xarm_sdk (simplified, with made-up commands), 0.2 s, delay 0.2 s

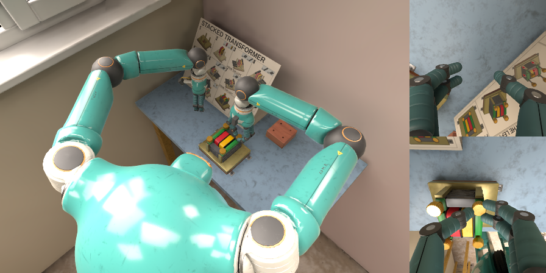R 415 -67 111, -7 3 -100, -37 -93 0, 11, tips 0 -14 144, 12 16 146, -12 12 145. L 541 135 76, -1 0 -100, 98 18 0, 49, tips 0 34 146, 12 -32 147, -12 -32 147. Base. Camera -96 -183 916, 48 24 -84, 37 -93 -6
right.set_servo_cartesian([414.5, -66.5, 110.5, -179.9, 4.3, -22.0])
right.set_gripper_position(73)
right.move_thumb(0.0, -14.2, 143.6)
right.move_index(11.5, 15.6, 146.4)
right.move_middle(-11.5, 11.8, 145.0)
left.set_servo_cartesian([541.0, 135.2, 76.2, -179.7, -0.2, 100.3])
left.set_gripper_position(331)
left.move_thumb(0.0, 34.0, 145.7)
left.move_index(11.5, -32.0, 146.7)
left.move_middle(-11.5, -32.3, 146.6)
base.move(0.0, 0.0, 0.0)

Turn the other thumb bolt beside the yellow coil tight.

right.set_servo_cartesian([416.4, -66.9, 110.1, -181.8, 3.8, -50.8])
right.set_gripper_position(0)
right.move_thumb(0.0, 11.4, 129.8)
right.move_index(11.5, -10.7, 134.3)
right.move_middle(-11.5, -8.9, 134.9)
left.set_servo_cartesian([541.2, 135.3, 75.9, -179.7, -0.2, 100.2])
left.move_thumb(0.0, 33.9, 145.6)
left.move_index(11.5, -32.0, 146.3)
left.move_middle(-11.5, -33.1, 146.5)
